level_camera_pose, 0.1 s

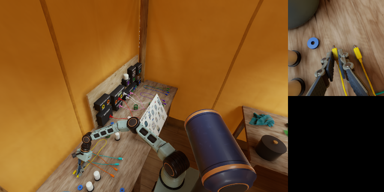R -423 1140 516, -24 84 -49, -90 0 43, 12. Base. Camera 1184, 3 61 79, 100 -5 0
R394785379476584451410500543012 B500500500

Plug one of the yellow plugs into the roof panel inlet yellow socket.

R396773382475584452411500545000
